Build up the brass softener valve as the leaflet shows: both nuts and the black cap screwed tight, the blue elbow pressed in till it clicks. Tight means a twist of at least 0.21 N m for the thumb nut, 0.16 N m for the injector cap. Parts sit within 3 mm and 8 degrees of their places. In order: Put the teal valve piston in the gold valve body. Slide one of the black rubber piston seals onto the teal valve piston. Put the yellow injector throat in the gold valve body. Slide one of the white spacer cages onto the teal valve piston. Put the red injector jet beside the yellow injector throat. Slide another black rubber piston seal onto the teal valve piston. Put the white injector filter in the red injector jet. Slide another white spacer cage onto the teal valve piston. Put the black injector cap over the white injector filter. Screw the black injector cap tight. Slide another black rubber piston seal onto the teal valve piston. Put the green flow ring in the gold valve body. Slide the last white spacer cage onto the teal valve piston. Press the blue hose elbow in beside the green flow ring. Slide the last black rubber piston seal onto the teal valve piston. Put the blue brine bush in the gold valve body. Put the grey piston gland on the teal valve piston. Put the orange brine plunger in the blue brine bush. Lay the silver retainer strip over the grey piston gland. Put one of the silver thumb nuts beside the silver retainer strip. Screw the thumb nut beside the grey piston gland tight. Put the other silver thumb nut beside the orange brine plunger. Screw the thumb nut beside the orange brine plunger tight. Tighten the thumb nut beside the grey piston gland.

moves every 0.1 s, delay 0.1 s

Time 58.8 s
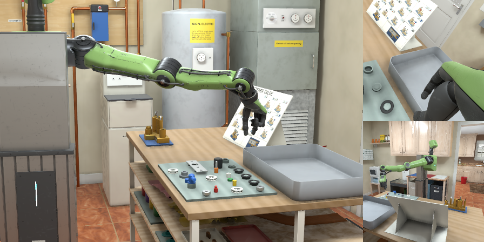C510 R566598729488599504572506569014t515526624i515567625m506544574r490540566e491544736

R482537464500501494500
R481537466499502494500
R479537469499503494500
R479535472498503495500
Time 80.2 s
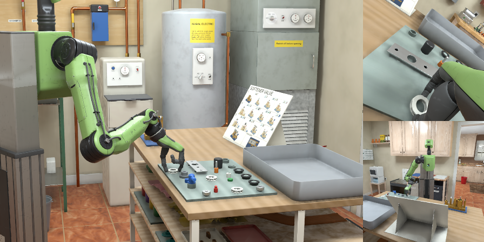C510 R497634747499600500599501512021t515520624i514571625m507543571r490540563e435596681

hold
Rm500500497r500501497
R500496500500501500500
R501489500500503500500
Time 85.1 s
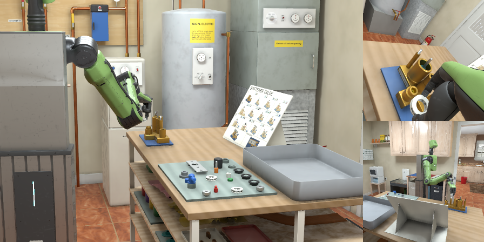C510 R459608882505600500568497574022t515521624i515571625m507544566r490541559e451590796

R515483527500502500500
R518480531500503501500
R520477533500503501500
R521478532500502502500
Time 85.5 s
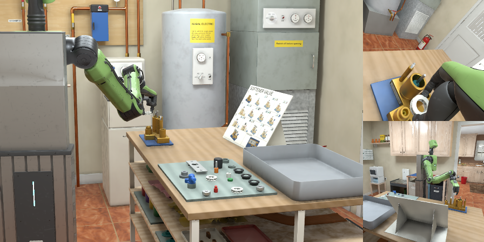C510 R466600894504600499570498571022t515521624i515571625m507544566r490541559e450582809

R520484528501502502500
R517492522
R514498517500501501500
R511502514500501501500
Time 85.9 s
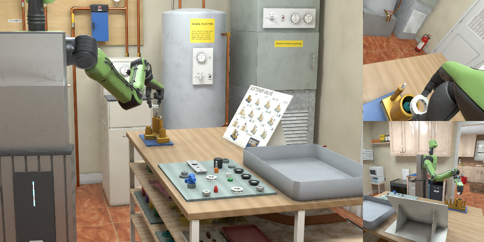C510 R473596905501600499572500570022t515521624i515571625m507544566r490541559e449573819

R507507509500501501500
R504513505
R502516502501500500500
R500517500
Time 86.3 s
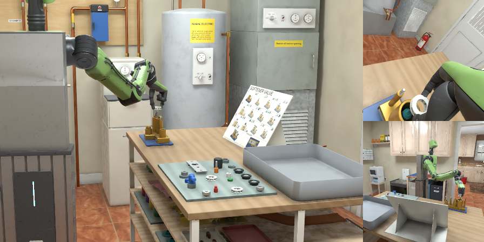C510 R476601908499600499572501569022t515521624i515571625m507544566r490541559e449572820

R499517499500499500500
R500516500
R500510500
hold
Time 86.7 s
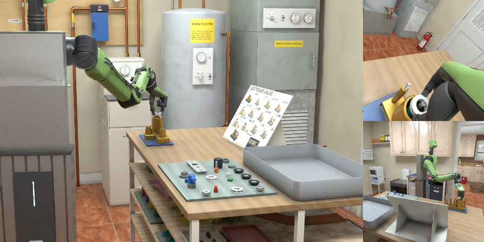C510 R476607908499600499572501570022t515521624i515571625m507544566r490541559e448574819

hold
hold
R499501501499499500500
R499502502
R499502502499499500500
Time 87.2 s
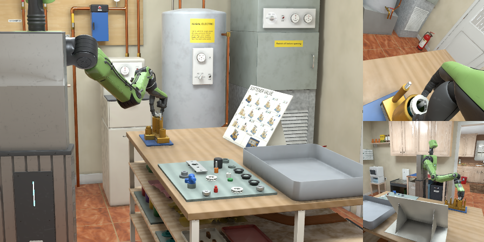C510 R475607908499600498571502570022t515521624i515571625m507544566r490541559e448574819

R499502500
R500503500
R500504500t501505499i501496499
Rt500502500i500498500
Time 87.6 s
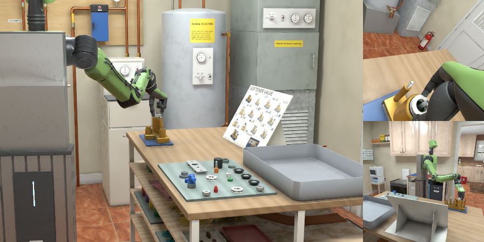C510 R475608908499600498570502571022t515521624i515571625m507544566r490541559e448574819

Rt500499500i500501500
Rt500498500i500502500
Rt500497500i500503500
Rt500496500i500504500
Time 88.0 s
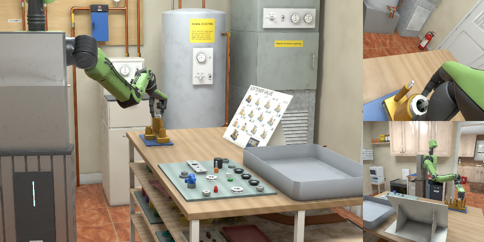C510 R475609908499600498570502571025t515519624i515573625m507544566r490541559e448574819

Rt500496500i500506500m500499503r500499503
Rm500499505r500499505
Rm500500506r500499505
hold
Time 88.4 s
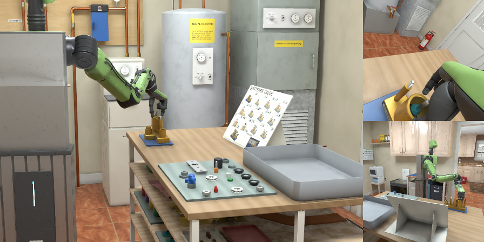C510 R475609908499600498570502571031t515515624i515579625m507543570r490540563e448574819

Rm499500503r500500502
hold
hold
R500492500
R502484499t500504500i500496500
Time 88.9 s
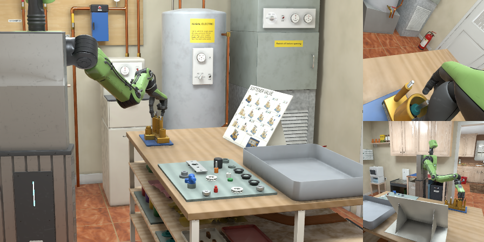C510 R475608908499600498571502571032t515514624i515579625m506543574r490540566e448573819

R513479496497502499500t500512500i500488500
R525477492493504499500t500512500i500488500
R536475489491505500500t500504500i500495500
R542474485490505500500t501505499i501494499m500500499r500500499
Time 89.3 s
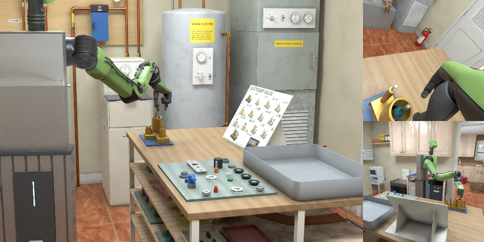C510 R485598905500599490574507567016t515525625i515568626m506543574r490540566e452566823

R543473481490504501500t500502500i500496500m500500501r500500501
R542473478491504501500i500497499m501500500r500500501
R541474476492504502500t500504499i500495499m500500498r500500498
R541475474493503503500t500501500i500499500m500501500r500500499
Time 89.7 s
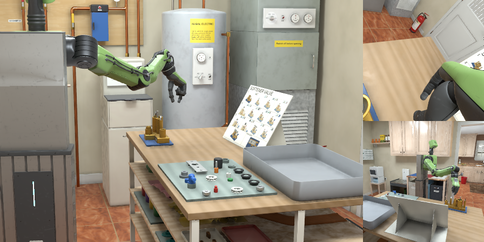C510 R503587896496597476578518561011t515528624i516564625m506543573r490540566e459552825

R540476472493503503500t500505499i500496499m500500499r500500498
R538476470494502503500t500501500i500501500m500500502r500500501
R537477468495502504500t500504499i500497499m500500499r500500499
R536478466496502504500t500498501i499503501m500500501r500500502
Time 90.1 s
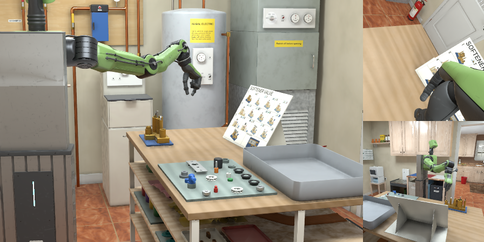C510 R519577883490594468578527556007t515531624i516562624m506543573r490540565e468539823

R535479464497502504500r500500501
R534480463498502504500
R533481461499501504500
R532482459499501505500
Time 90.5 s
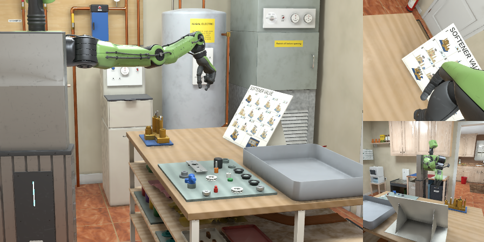C510 R534568867483592466578534553010t515529625i515565625m506543574r490540566e476529817

R530484458500501505500
R529485457501501504500
R528486455501501504500
R526487454502500504500
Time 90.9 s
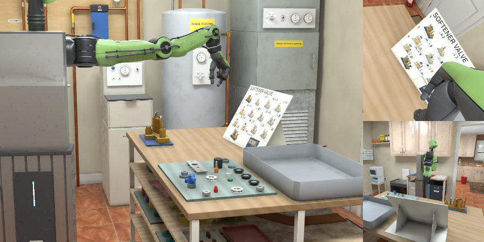C510 R546562848476591467576539552010t515529625i515565625m506543574r490540566e484521807

R525488453503500503500
R524489452503500503500
R522490451504500503500
R520492450504500503500
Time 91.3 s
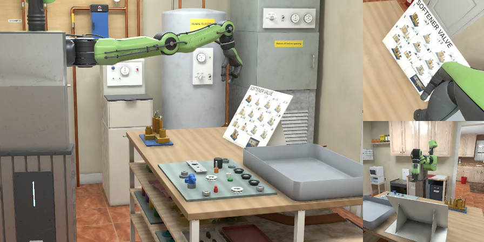C510 R556557828471591472574540554010t515529625i515565625m506543574r490540566e490516795

R519493449504501502500
R518494449505501501500
R516496448505500501500
R514499447505500501500
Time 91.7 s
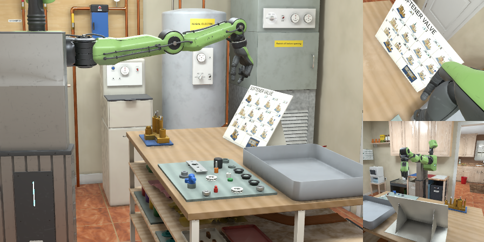C510 R564555806469593479573538557010t515529625i515565625m506543574r490540566e495515781

R512502447506500501500
R510505447506500501500
R508509447506500500500
R506512447506500500500
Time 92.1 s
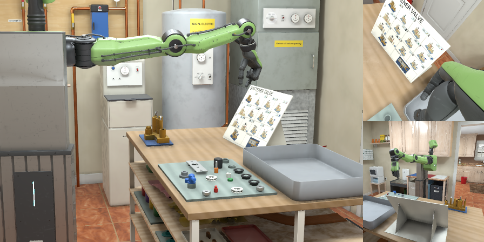C510 R568556786468594486573534560010t515529625i515565625m506543574r490540566e497515771

R504515448506500500500
R502517449506501499500
R500519449507501499500
R498520449506501498500
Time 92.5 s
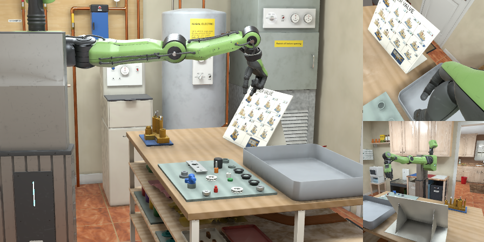C510 R570563764468595495573528562010t515529625i515565625m506543574r490540566e498520756

R497521450506501497500
R495522451505501497500
R493523452505502496500
R491524452505502496500
